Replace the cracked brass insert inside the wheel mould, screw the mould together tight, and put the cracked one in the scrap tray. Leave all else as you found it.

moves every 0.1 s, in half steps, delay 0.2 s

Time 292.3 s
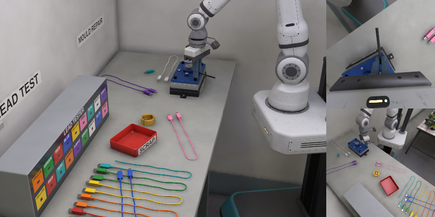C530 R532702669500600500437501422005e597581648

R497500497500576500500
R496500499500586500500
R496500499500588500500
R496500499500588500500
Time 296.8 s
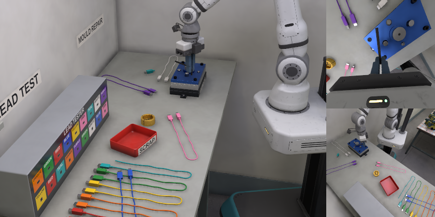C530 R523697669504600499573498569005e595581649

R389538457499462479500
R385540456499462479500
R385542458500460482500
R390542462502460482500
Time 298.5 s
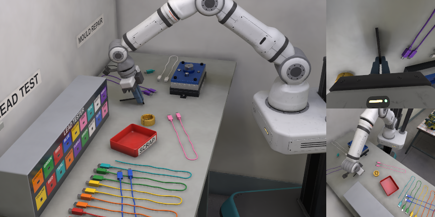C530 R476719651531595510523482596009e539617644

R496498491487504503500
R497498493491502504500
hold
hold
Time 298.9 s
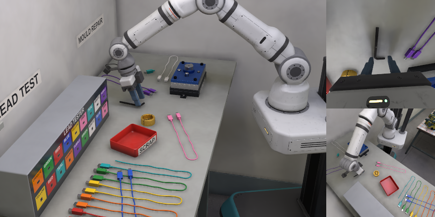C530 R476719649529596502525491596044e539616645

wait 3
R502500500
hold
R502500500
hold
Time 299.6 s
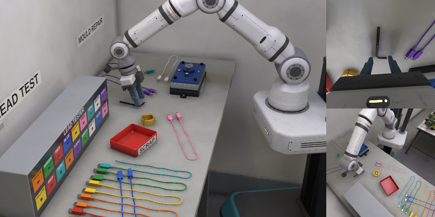C530 R476719649528596500526493596044e540615646

hold
R501482496500500500524
R503464488500498502500
R510462465500492508500
R517474438501484515500
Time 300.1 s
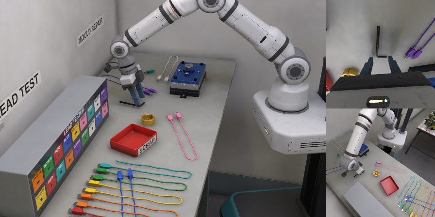C530 R476717648528596500526493596048e540615646

R522490409499476520500
R525500393496472526500
R527504395494474525500
R524504407494476523500
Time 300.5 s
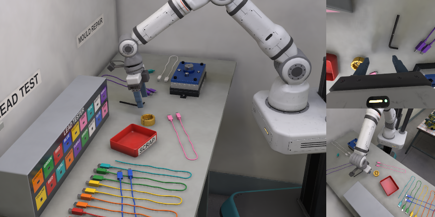C530 R480713634516599502514495599068e548606639

R517504430496482516500
R512502451498488510500
R506500477497494505500
hold
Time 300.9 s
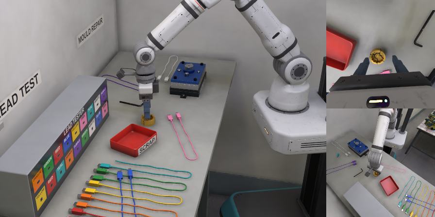C530 R484713616502600501498499600068e556600631

hold
hold
hold
hold
R500516502
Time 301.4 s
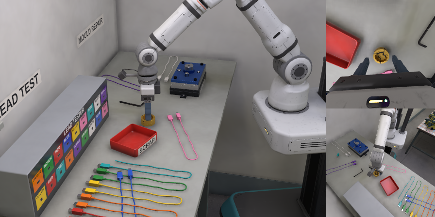C530 R485713614500600500497500600068e558599630

R498528501
R498532501
R498524501
R500514502
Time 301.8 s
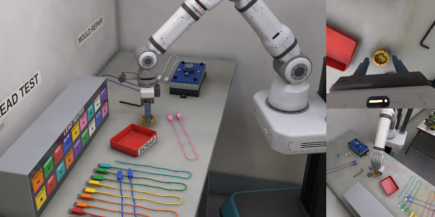C530 R484717615500600500497500600068e556600630

hold
hold
hold
R500500500500500500472
hold
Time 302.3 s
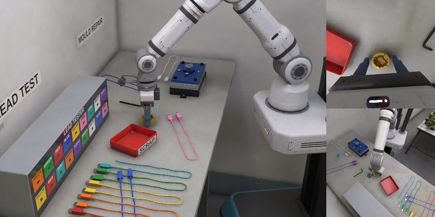C530 R484720615500600500497500600068e554602630

hold
hold
hold
hold
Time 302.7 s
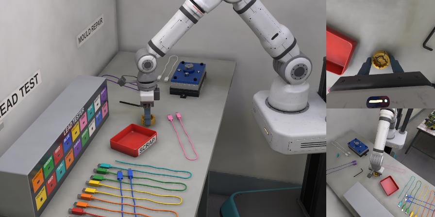C530 R484720615500600500497500600051e554602630

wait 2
R500476500
R500452498
R498434491
R495434478
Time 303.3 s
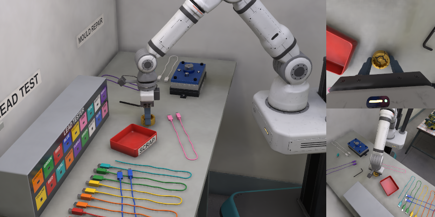C530 R484719615500600500497500600051e555601630

R481450448
R474472418
R468490394
R466498385
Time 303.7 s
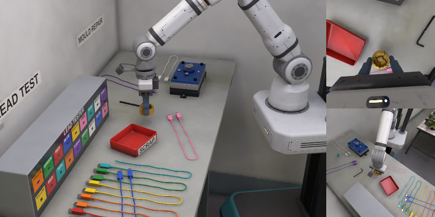C530 R483706610500600500497500600051e559598629

R468500392500500500500
R471502405
R482510438
R490516471
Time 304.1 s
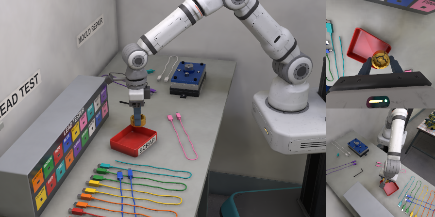C530 R476705587500600500497500600051e553605618

R497512493
hold
hold
hold
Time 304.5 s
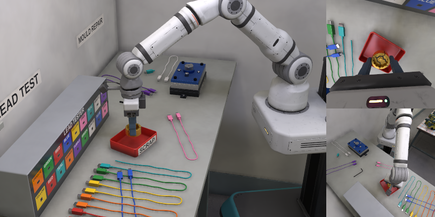C530 R473708579500600500497500600051e550610613

hold
hold
R500514500
R500532500
R500542500
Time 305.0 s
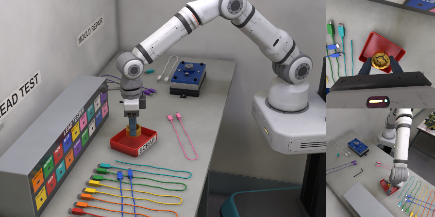C530 R473708579500600500497500600051e550610613

R500540500
R502530500
R502518500
R502508500
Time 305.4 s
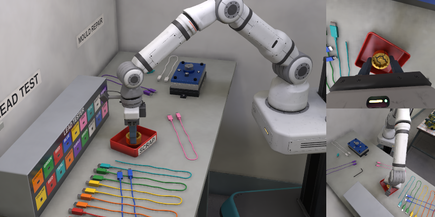C530 R473717579500600500497500600051e548613612

hold
R500498500
hold
R500500500500500500521
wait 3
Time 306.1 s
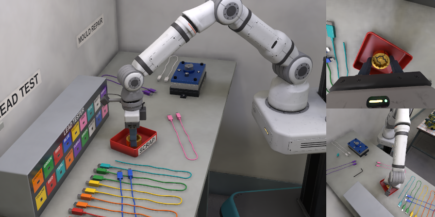C530 R473719579500600500497500600051e547614612

hold
hold
R500496500
R500478500
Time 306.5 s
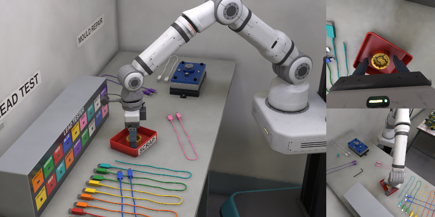C530 R473719579500600500497500600072e547614612

R502456500
R505432503
R513416505
R534410514
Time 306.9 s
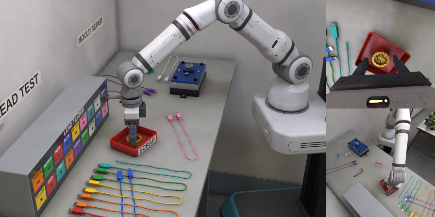C530 R473715579500600500497500600072e548612612

R554414523
R561424527
R556436524
R541454518
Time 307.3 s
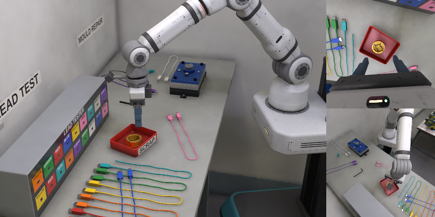C530 R480697582500600500497500600072e558602616

R528470511
R513486505
hold
hold
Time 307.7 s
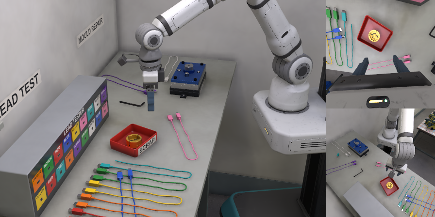C530 R489687586500600500497500600072e568594621

hold
hold
hold
hold
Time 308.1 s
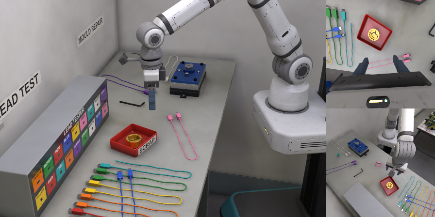C530 R489686586500600500497500600072e568594621

hold
hold
hold
hold
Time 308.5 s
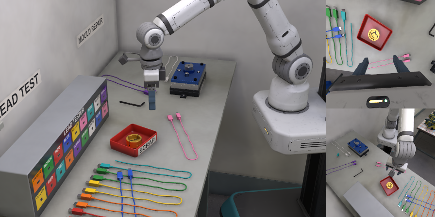C530 R489686586500600500497500600072e568594621

done
